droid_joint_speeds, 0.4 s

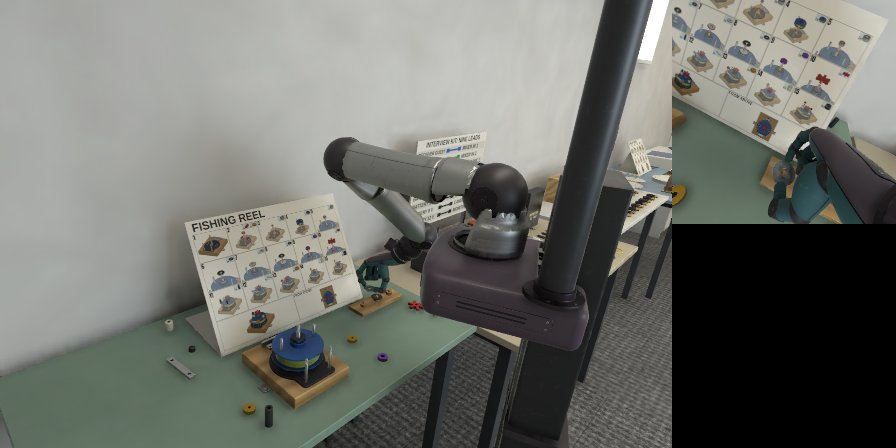R joints 14 90 -47 108 -43 -78 65, 373 -272 85, 11 27 -96, 93 -38 0, 19, tips 17 23 107, 17 69 108, 6 45 63, -10 43 56, -22 42 51. Torso joints 940. Base. Camera 17 857 732, 36 -86 -35, -91 -41 6

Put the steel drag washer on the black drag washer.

[-0.55, -0.30, 0.23, 0.51, 0.32, 0.16, -0.08, 0.96, 0.000, 0.000, 0.000, 0.000, 0.000, 0.000, 0.000, 0.000, 0.000, 0.000, 0.000, 0.000, 0.000, 0.000, 0.000, -0.004, 0.000, 0.000, 0.000]
